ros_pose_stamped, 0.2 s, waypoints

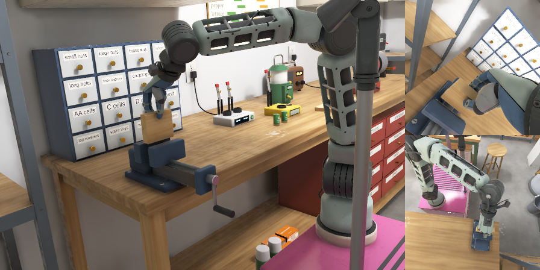R 580 422 1092, 1 1 -100, 100 1 1, 18, tips 13 26 103, 19 57 105, 5 57 105, -9 36 47, -18 35 43. Camera -209 1008 1297, 70 -67 -27, -70 -71 -7
pose: {position: {x: 0.5802, y: 0.4219, z: 1.0918}, orientation: {x: 0.704, y: 0.711, z: 0.005, w: 0.000}}
gripper: {position: 0.0185}
thumb: {thumb_x: 0.0130, thumb_y: 0.0261, thumb_z: 0.1035}
index: {index_x: 0.0189, index_y: 0.0573, index_z: 0.1048}
middle: {middle_x: 0.0047, middle_y: 0.0571, middle_z: 0.1046}
ring: {ring_x: -0.0090, ring_y: 0.0361, ring_z: 0.0467}
little: {little_x: -0.0184, little_y: 0.0355, little_z: 0.0427}

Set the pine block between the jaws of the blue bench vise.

pose: {position: {x: 0.5792, y: 0.4233, z: 1.0668}, orientation: {x: 0.701, y: 0.713, z: 0.003, w: 0.004}}
gripper: {position: 0.0036}
thumb: {thumb_x: 0.0146, thumb_y: 0.0481, thumb_z: 0.0945}
index: {index_x: 0.0178, index_y: 0.0444, index_z: 0.1009}
middle: {middle_x: 0.0043, middle_y: 0.0456, middle_z: 0.0997}
ring: {ring_x: -0.0092, ring_y: 0.0363, ring_z: 0.0464}
little: {little_x: -0.0181, little_y: 0.0354, little_z: 0.0427}
